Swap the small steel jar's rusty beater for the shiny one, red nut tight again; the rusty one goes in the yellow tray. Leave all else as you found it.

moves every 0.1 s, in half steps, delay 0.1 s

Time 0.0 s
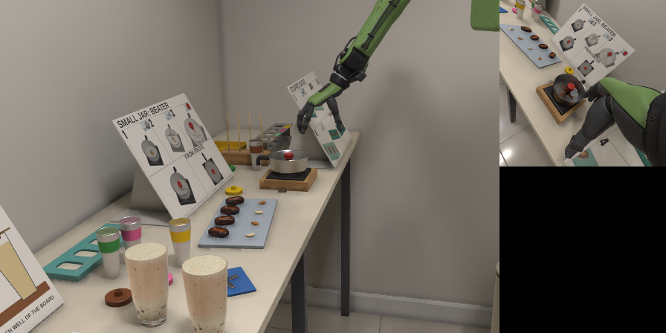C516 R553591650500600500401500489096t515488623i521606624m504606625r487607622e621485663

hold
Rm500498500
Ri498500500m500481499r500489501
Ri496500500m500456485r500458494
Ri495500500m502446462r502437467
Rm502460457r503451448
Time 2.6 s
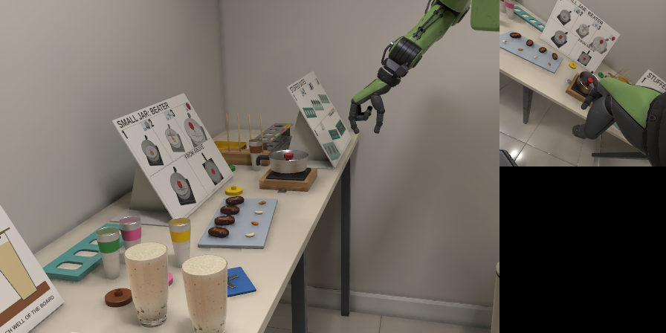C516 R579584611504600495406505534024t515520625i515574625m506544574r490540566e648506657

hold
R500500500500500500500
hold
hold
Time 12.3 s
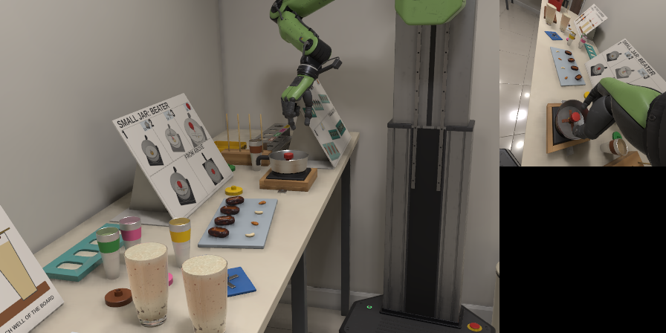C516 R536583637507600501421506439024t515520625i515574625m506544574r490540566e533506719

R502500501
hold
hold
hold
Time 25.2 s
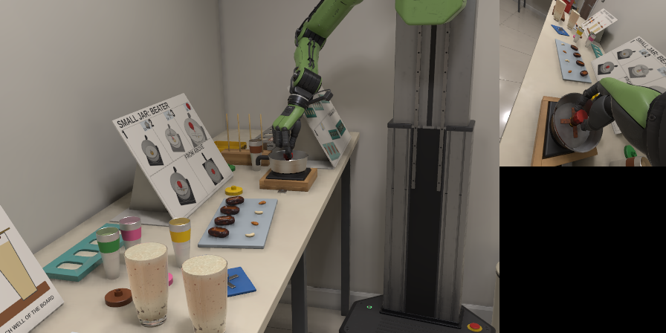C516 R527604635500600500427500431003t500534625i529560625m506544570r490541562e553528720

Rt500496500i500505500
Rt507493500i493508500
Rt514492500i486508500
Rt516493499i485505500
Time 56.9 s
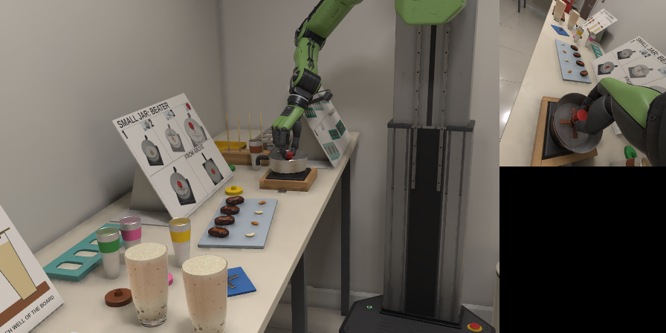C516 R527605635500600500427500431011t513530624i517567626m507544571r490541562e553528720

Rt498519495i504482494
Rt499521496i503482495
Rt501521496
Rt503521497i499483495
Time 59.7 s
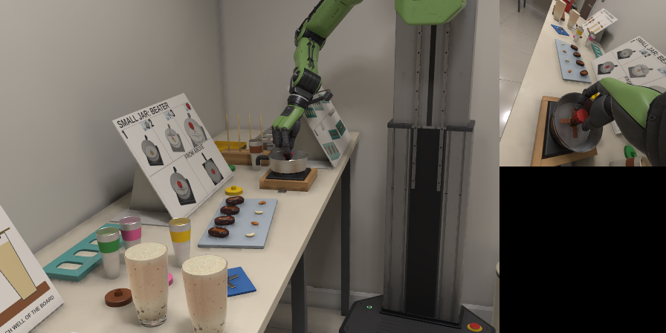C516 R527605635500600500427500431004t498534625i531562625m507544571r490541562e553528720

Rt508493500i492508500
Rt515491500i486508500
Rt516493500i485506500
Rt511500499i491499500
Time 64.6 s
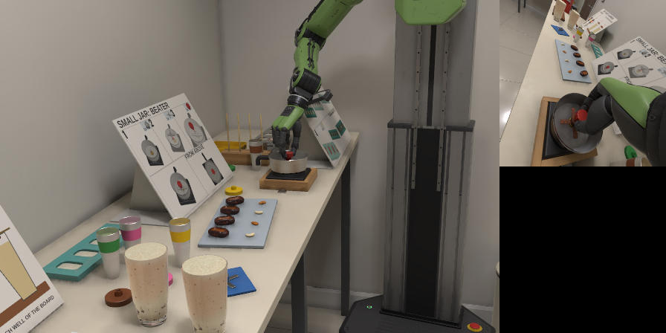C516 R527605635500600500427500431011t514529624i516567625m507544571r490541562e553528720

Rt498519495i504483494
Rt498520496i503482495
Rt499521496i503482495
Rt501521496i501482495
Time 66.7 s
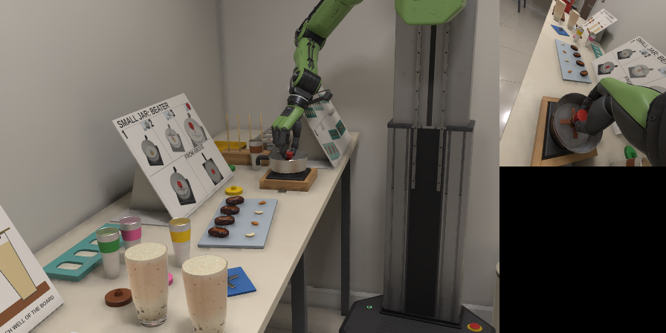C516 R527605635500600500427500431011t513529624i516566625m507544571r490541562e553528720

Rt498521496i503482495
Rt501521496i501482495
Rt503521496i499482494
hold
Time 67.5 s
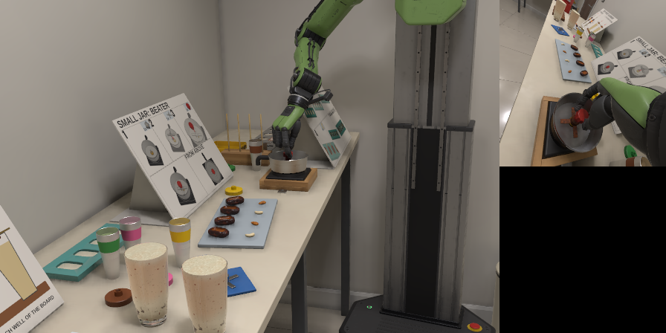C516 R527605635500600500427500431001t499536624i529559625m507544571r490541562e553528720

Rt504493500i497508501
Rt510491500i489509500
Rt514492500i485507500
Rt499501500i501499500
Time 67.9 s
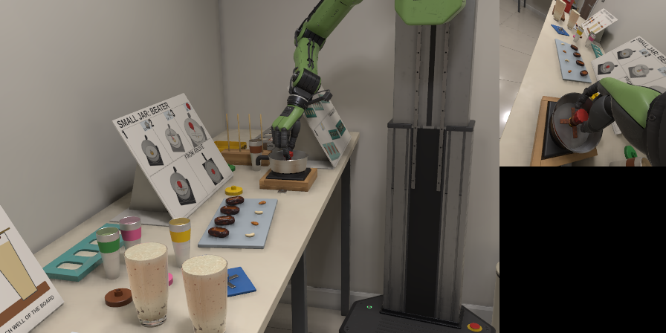C516 R527605635500600500427500431012t503530625i527568625m507544571r490541562e553528720

Rt502499500i499499500m500500502r500500501
Rt506497500i494500500m499499504r500499504
Ri491501500
Rt505508500i495498500
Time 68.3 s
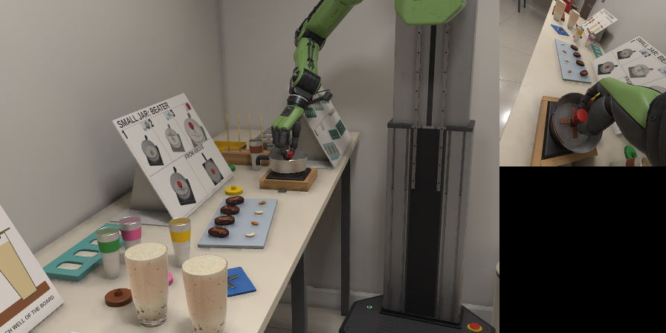C516 R527605635500600500427500431015t510526625i520570625m506544573r490541564e553528720

Rt502507500i499496500
Rt501507500i500495500
Rt500504499i500498500
Rt500508497i500493498m500500498r500500498
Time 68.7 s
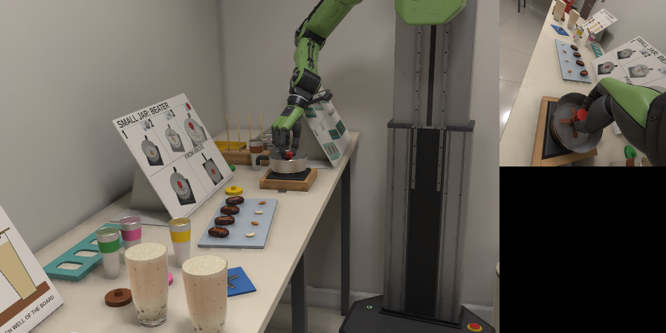C516 R527605635500600500427500431012t515529625i515569626m506543574r490540566e553528720

Rt501509497m500500497r500500497
Rt501509498i501492498m500500497r500500497
Rm500500497r500500497
Rm500500497r500500497
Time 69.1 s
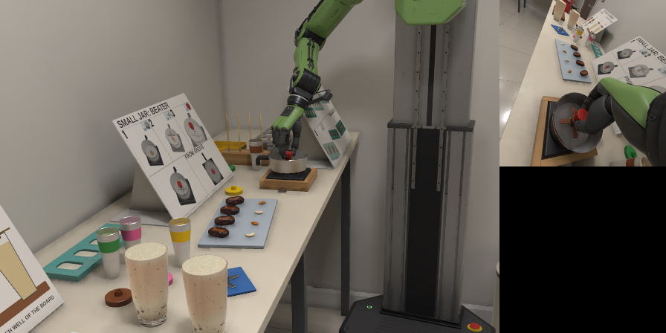C516 R527605635500600500427500431011t515530625i515569625m506543572r490541563e553528720

Rm500500497r500500497
hold
R500496500m500500497r500501498
R500490500
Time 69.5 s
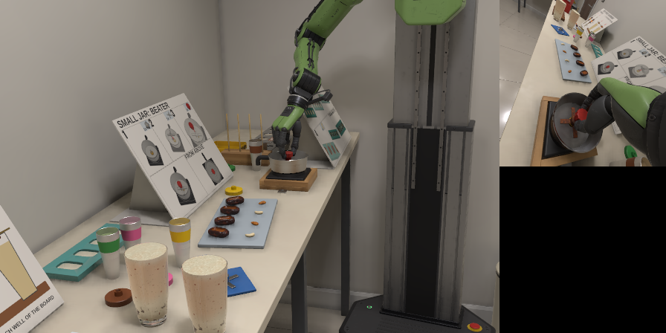C516 R527605635500600500427500431011t515530625i515569625m506543568r490541560e553528720

R500488500
hold
hold
hold
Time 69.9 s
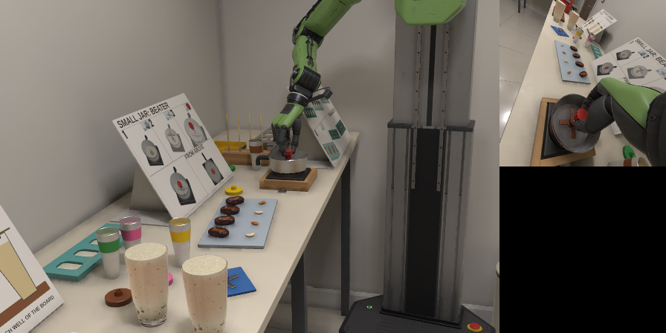C516 R527603635500600500427500431011t515530625i515569625m506543566r490542559e552526721

R499484497
R498466493499496502500
R494454485498486506500
R488454473496480507500
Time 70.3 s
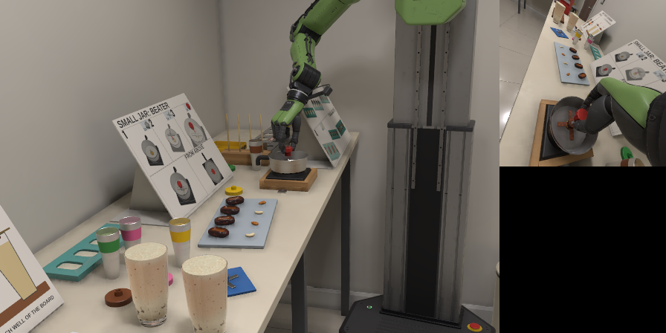C516 R526599634500600499428499431011t515530625i515569625m506543566r490542559e548523721

R472460452490486509500
R459470435484498509500
R455490434483514507500
R459510440487526502500
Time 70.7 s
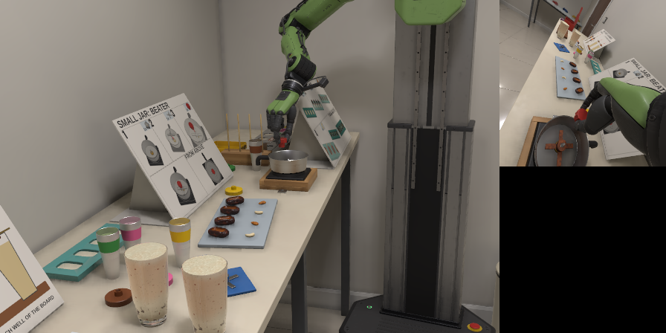C516 R521591625493599492435490425011t515530625i515569625m506543566r490542559e541520717

R461532442492530499500
R458546443498530495500
R457558452503526492500
R460562463505522491500
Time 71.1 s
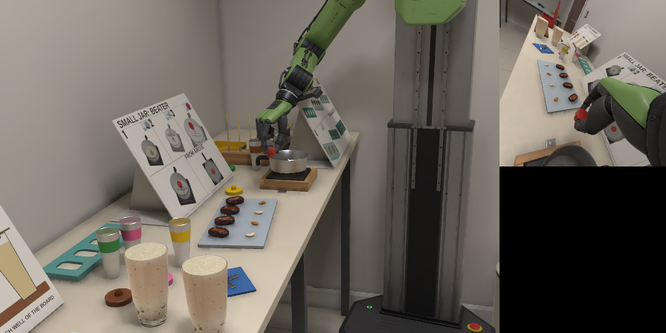C516 R512597613492599487421486441011t515530625i515569625m506543566r490542559e552540705

R467562478510518491500
R476558490511514491500
R484552499513510492500
R489546502513504494500
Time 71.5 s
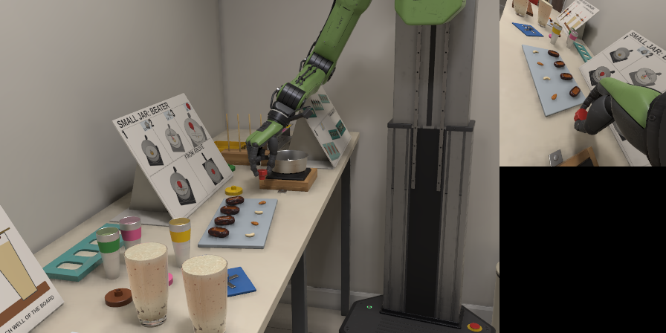C516 R506611607497600494413495452011t515530625i515569625m506543566r490542559e557550690

R493538502
R497532501503496499500
R499524502500494500500
R499518502
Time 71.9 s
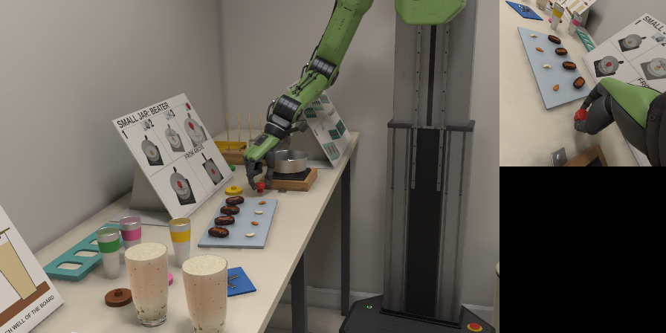C516 R505620608500600501412501452011t515530625i515569625m506543566r490542559e559553684

hold
hold
R500500500
hold
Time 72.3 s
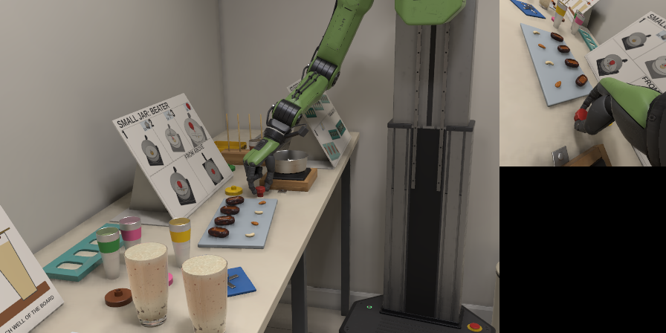C516 R505622608500600500413500451011t515530625i515569625m506543566r490542559e559553683

Rt500506499i500494499m500501500
Rt500502500i500498500
Rt500499500i500501500m500499500
Rt500498500i500502500m500499500
R500496500t500497500i500503500
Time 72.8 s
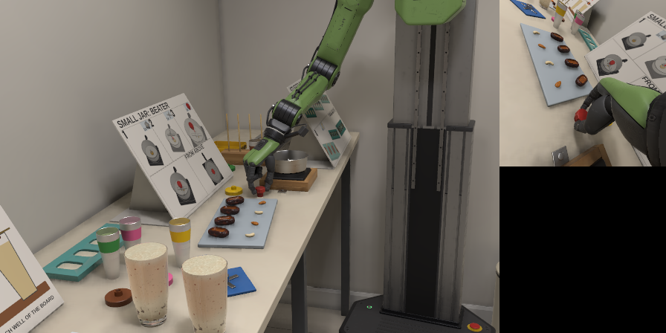C516 R505622608500600500413500451013t515529625i515570626m506543566r490542559e559553683

R500480500500504500500t500496500i500504500
R501462498497506501500t500493500i500504500m500500504r500499503
R504442493492502504500t500494499i500500499m500500506r500499505
R509430492489496509500i500499500m500500506r500499506
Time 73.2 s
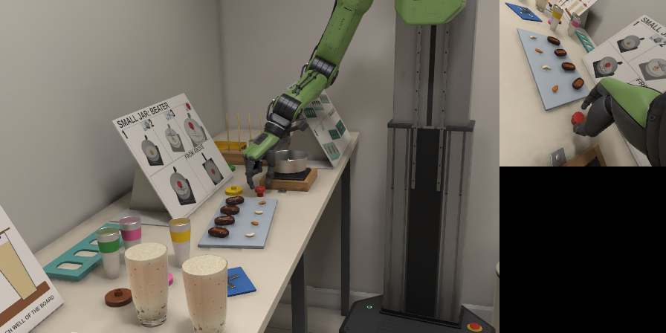C516 R505616608500600499412499453021t514523625i515574626m506543568r490541560e558552685

R518424502487486513500m500501504
R528424516489478513500t501500500m500500502
R541430533491472514500m500501502r500500501
R550440545495470509500r500500501
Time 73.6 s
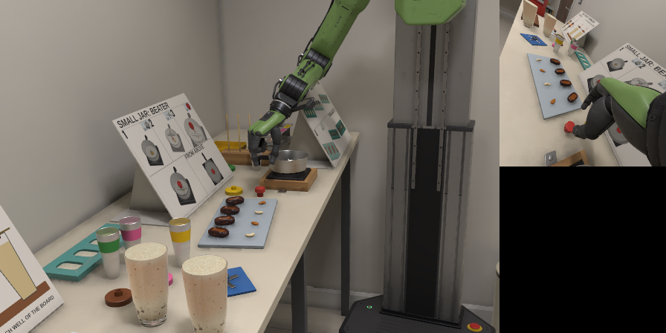C516 R509600609492599490418487444023t515521624i515573626m506543573r490540565e555547696

R563466558502476501500
R570490566511484493500
R568504572513486492500
R557508575516488491500
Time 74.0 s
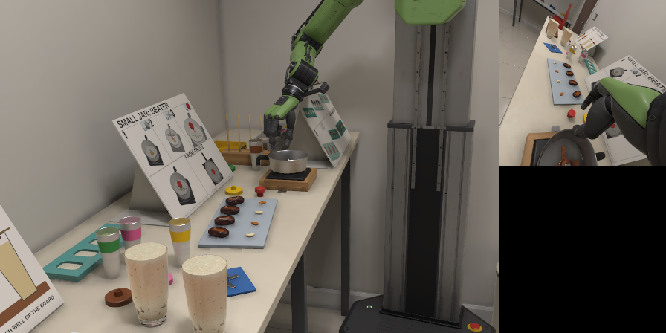C516 R521594621493599492428489431023t515521624i515573626m506544574r490540566e550532713

R532522566513498492500
R510534552509506492500
R500536532504508493500
R497530516501506496500
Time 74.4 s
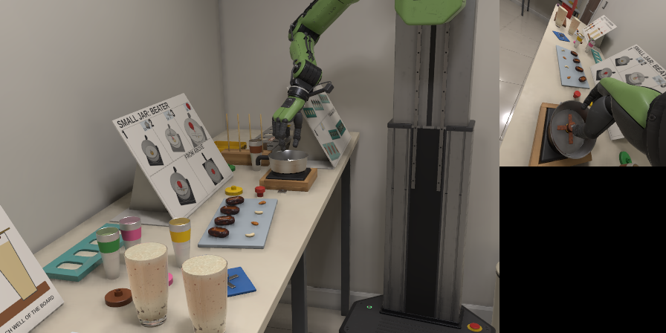C516 R527599634499600500429499430023t515521624i515573626m506544574r490540566e548524720

R499518504
hold
R500500500
hold
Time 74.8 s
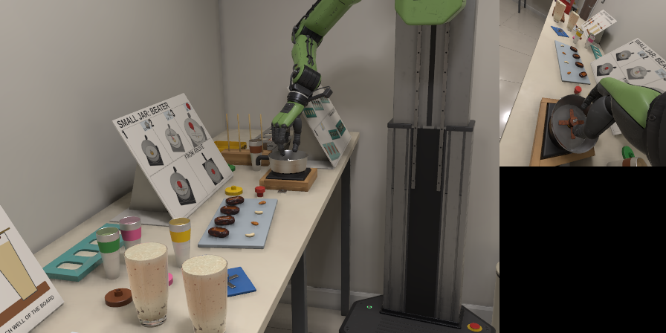C516 R527602635500600500427500431023t515521624i515573626m506544574r490540566e551525721

R498502499t500503500i500496500
R498516499500502500500t500504499i500495499m500500499r500500499
R498528499t500502500i500497500m500500501r500500501
R498532499t500503499i500496499m500499500r500500499
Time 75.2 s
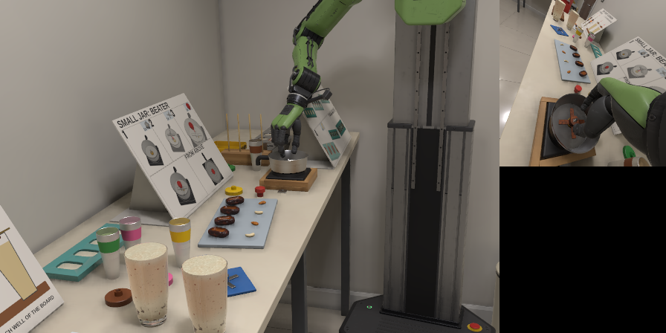C516 R526605635500600500427500432018t515524624i515570625m506544574r490540566e552527720

R498530499t500500501i499500500m500500501r500500501
R501524498i500501500
R501516498
R500510500
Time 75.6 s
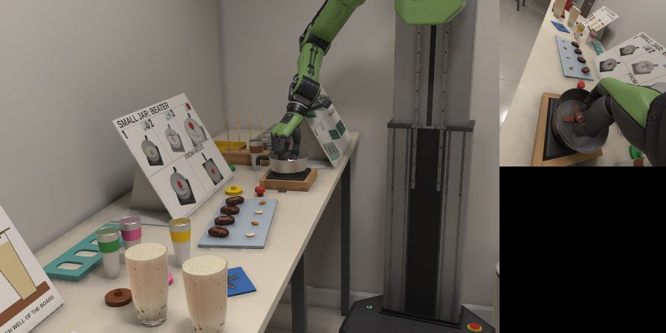C516 R526610635500600500427500432018t515524625i515570625m506543574r490540566e557532719

hold
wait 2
Rt500507499i500496500
hold
Ri500495500
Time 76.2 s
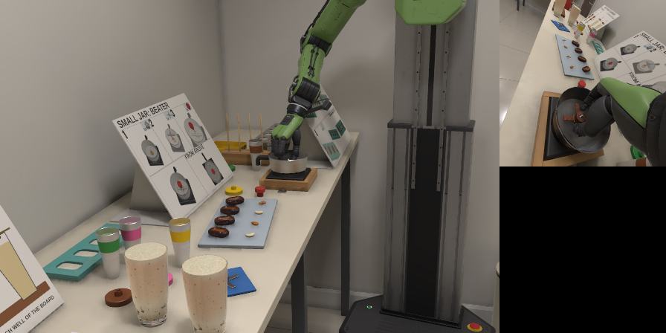C516 R526611635500600500427500432016t515525625i515569625m506544575r490540567e558533718

Rt500504500i500495500
Rt500498500i500495500
Ri500495500
Rt500503499i500497499m500500499r500500499
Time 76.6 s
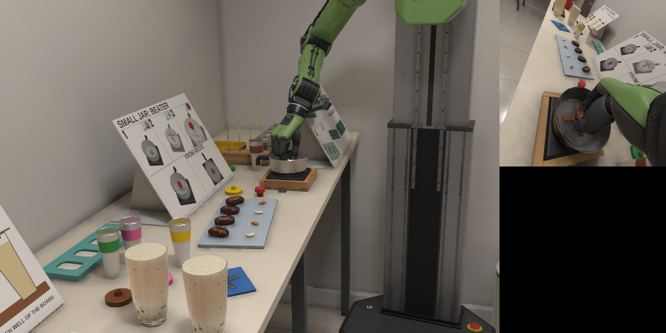C516 R526611635500600500427500432009t515530624i515564626m506544575r490540567e558533718

Rt501510498i501492497m500500497r500500497
Rt501515496i502488495
Rt501515496i502487496m500500497r500500497
Rm500500497r500500497
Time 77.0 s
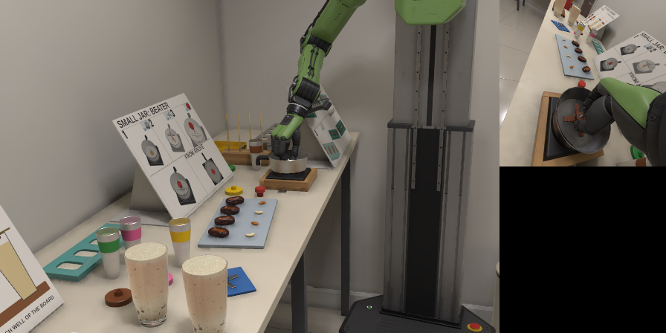C516 R526611635500600500427500432008t516530624i516562625m506544572r490540564e558533718

Rm500500497r500500497
Rm500500497r500500497
Rm500500497r500500497
hold
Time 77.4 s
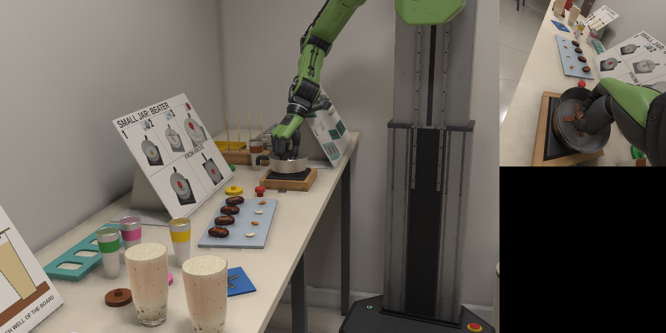C516 R526611635500600500427500432007t515530624i516562625m506544569r490540560e558533718

R500490500m500500497r500501498
R500476500
R500458500m500500497r500501498
R502440501498500499500
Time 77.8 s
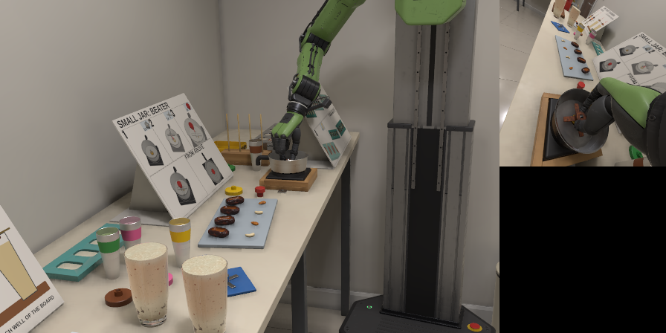C516 R526609635500600500427500432007t515530624i516562625m506544565r490541558e557531719

R500432500495494496500
R501436496492484493500m500501499r500502499
R499452491491474489500
R491470489494468485500
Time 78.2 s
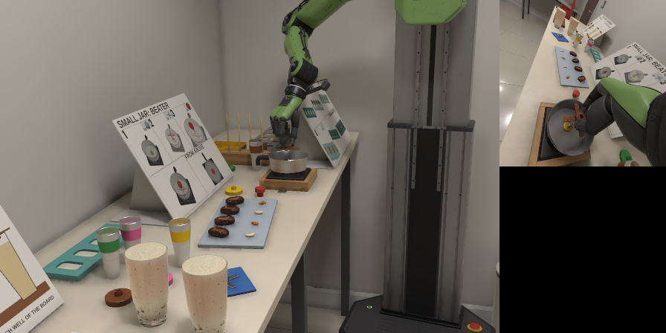C516 R526596634502600496431499428008t515531624i516562625m507544563r490542556e540514721

R485484488497466484500
R481490487500466483500
R476494490503468480500
R470494494504472476500
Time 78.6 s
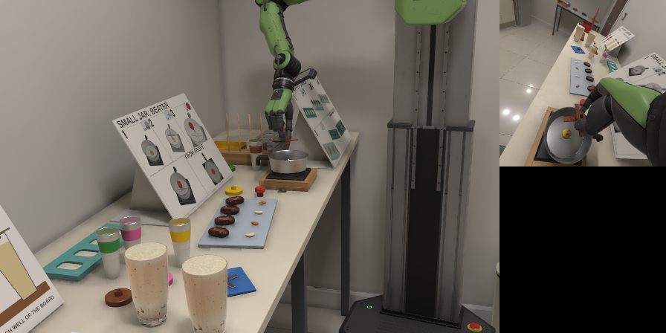C516 R524591632515599496450504413008t515531624i516562625m507545563r490543555e520492708

R460496501503482473500
R449498514502496471500
R442500533498508470500
R441500554493514470500
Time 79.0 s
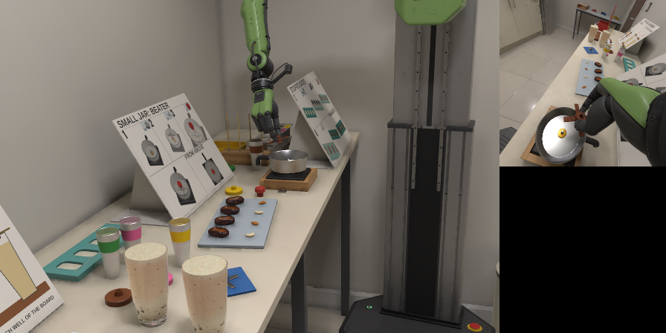C516 R516590632534594501464514408008t515531624i516562625m507545563r490543555e511481694

R441498568493516472500
R438490576494512475500
R435480577495508477500
R435468577498504480500
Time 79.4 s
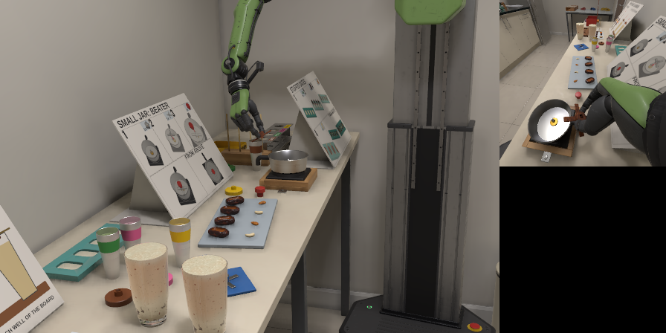C516 R504589645552585492458518411008t515531624i516562625m507545563r490543555e513484699

R435458577501504484500
R436452575505506487500
R438452576506512489500
R439454578509516492500
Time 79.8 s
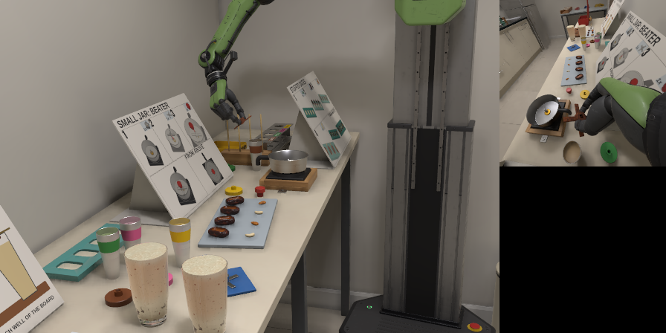C516 R489581662562578490457523413008t515531624i516562625m507545563r490543555e514485700

R442460584510522497500
R447468587510528501500
R454482590509532503500
R462494591508534507500
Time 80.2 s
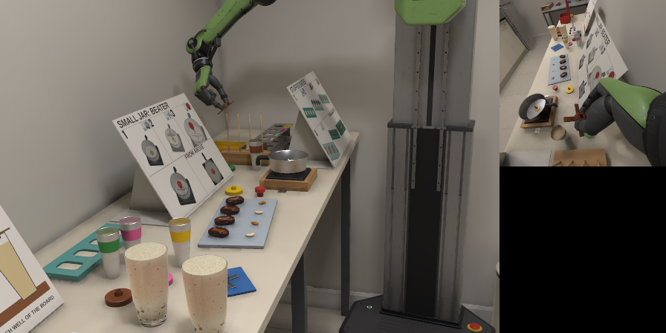C516 R476573679562577485444530423008t515531624i516562625m507545563r490543555e515486702

R469508591509534511500
R476518589510534514500
R484530590509534516500
R492540590511532518500
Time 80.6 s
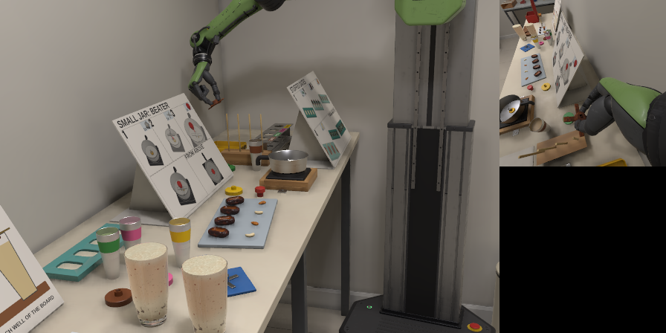C516 R469574698551582475425529441008t515531624i516562625m507545563r490543555e520491709

R499550589512528521500
R505558589514526522500
R511566584515522524500
R518572578519516525500
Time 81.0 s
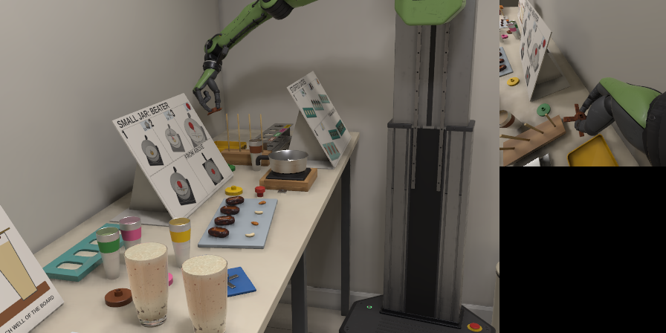C516 R467584717533590472410521461008t515531624i516562625m507545563r490543555e527498716

R524576565523508525500
R527578556526500524500
R526572541526496522500
R522562529524492517500
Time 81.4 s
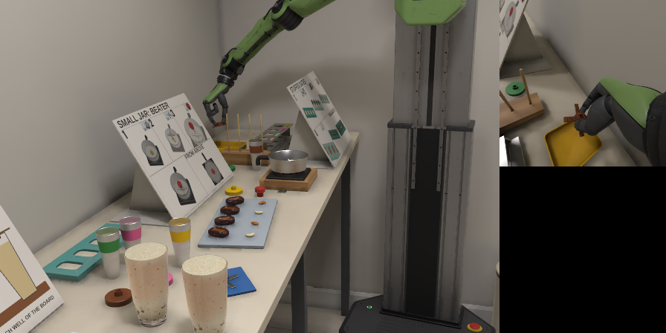C516 R471600732515598485405510470008t515531624i516562625m507545563r490543555e536508721

R518546517519494513500
R512532508512500508500
R505518504507502504500
R502508501t503514496i502488496
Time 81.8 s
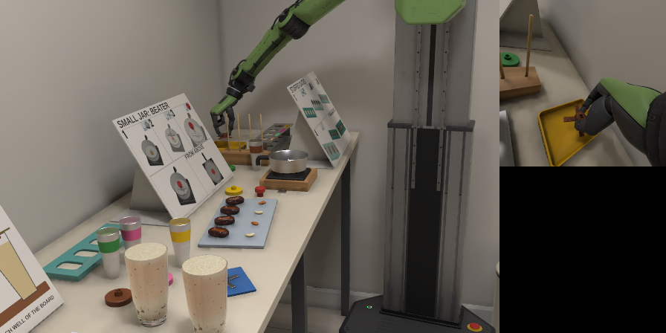C516 R475611737505600499405505468008t515531624i516562625m507545563r490543555e541515721

hold
hold
hold
hold
